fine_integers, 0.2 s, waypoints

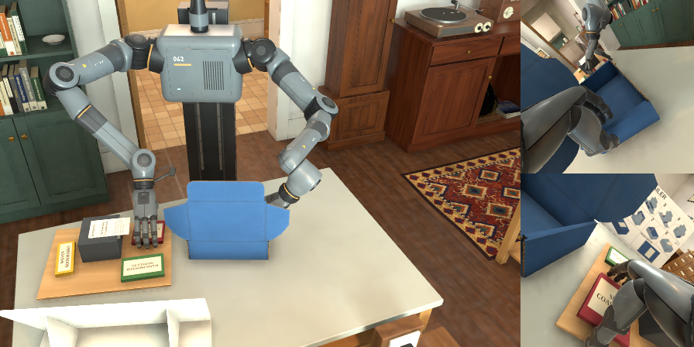R 561 -124 820, 3 1 -100, 99 10 3, 96, tips 17 -17 120, 30 110 121, 6 111 122, -18 110 119. L 595 228 876, 1 -2 -100, -3 100 -2, 30, tips 17 -21 124, 25 -68 124, 6 -68 124, -13 -40 62. Base. Camera 1665 204 1829, -81 0 -58, 0 100 1
56052,-12351,82007,20951,23163,370,9600,1705,-1658,11988,2950,10996,12111,560,11096,12248,-1834,11045,11935,59465,22797,87563,-540,31305,-332,3042,1682,-2092,12351,2542,-6787,12447,560,-6782,12393,-1322,-4037,6162,0,0,0

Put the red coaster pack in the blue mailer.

56071,-12339,81909,20946,23155,376,9600,1704,-1724,11929,2991,11040,12158,560,11007,12249,-1885,11038,11940,59471,22800,89942,-466,31269,-1199,3150,1695,-2245,12339,2517,-6943,12443,560,-7018,12466,-1324,-3999,6607,0,0,1
